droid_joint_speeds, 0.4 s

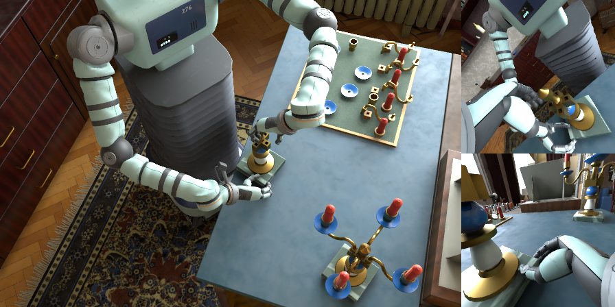R joints 39 25 -40 71 105 -51 13, 502 -9 19, -37 68 -63, 88 47 -1, 24, tips 28 23 103, 17 60 105, 3 59 104. L joints 85 33 -65 69 155 -109 -52, 482 29 214, 1 -1 -100, 76 65 0, 41, tips 13 -12 105, 19 -64 105, 5 -67 105. Torso joints 256. Base. Camera 986 -366 1258, -44 24 -87, 57 82 -6

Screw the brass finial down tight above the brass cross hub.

[0.00, 0.00, 0.00, 0.00, 0.00, 0.00, 0.00, 1.00, -0.002, 0.005, -0.001, -0.002, -0.012, -0.002, 0.000, -0.011, -0.002, 0.00, 0.00, 0.00, 0.00, 0.00, 0.00, 0.00, 0.48, 0.000, 0.000, 0.000, 0.002, -0.007, 0.001, 0.000, 0.000, 0.000, 0.000, 0.000, 0.000, 0.000]
